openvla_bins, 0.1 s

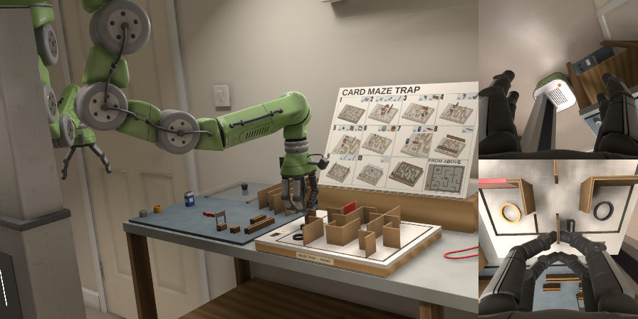R 158 126 1391, 10 98 16, -67 19 -72, 0, tips 19 -6 146, 18 7 146, -18 4 145, -18 -5 145. L -520 42 1872, 10 98 18, 97 -14 21, 126, tips 18 74 147, 18 -74 147, -18 -74 147, -18 74 147. Base. Camera 462, -10 -98 -18

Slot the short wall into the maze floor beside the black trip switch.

129 128 128 128 128 128 1 128 128 128 128 128 128 128 128 128 128 128 128 128 128 128 128 128 128 255 128 128 128 128 128 128 128 128 128 128 128 128 128 128 128
